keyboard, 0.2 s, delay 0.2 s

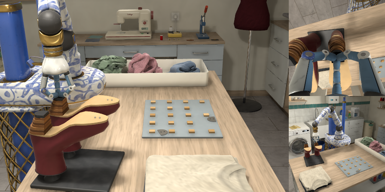R -295 404 1055, 0 100 0, 71 0 71, 2, tips 0 -10 128, 7 3 127, -7 4 127. Base. Camera 637, -1 36 93, 100 2 0

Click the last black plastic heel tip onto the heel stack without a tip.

> d2 r17
